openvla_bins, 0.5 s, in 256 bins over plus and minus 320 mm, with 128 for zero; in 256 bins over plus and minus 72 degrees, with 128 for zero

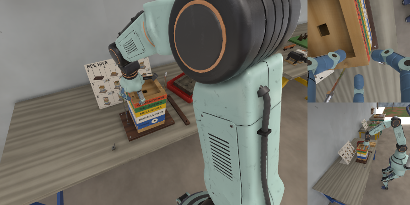R -80 -25 673, 4 53 84, -36 80 -48, 48, tips 0 -32 147, 28 16 146, -28 16 147. Base. Camera 1521, 0 -68 -74

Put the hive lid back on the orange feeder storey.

168 108 131 125 138 141 87 128 128 128 128 128 128 128 128 128 128 128 128
